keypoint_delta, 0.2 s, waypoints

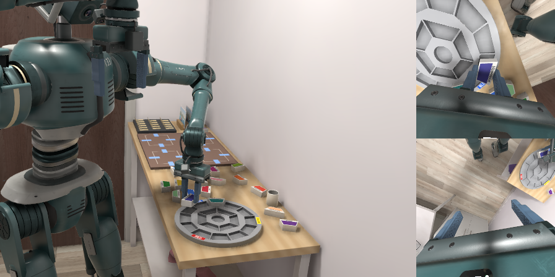R -167 180 847, 0 100 0, 55 0 84, 110. L -16 622 1235, -1 100 -1, -88 0 47, 33. Base. Camera 683, 2 32 95, 100 -7 0

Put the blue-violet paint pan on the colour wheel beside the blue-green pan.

R500500500 L500504499505501499496501503
